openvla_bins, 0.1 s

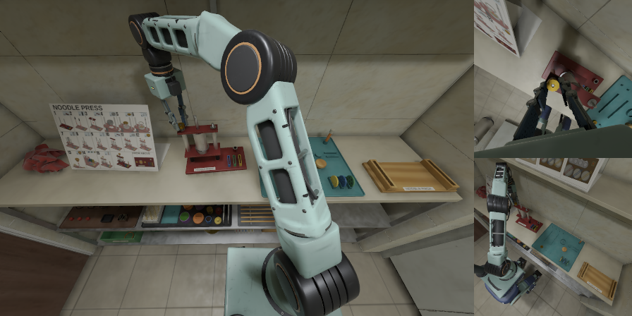R -220 -137 609, 0 65 76, 64 -58 50, 29. Base. Camera 616, 0 -65 -76

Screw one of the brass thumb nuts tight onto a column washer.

128 128 128 128 154 158 39 128 128 128
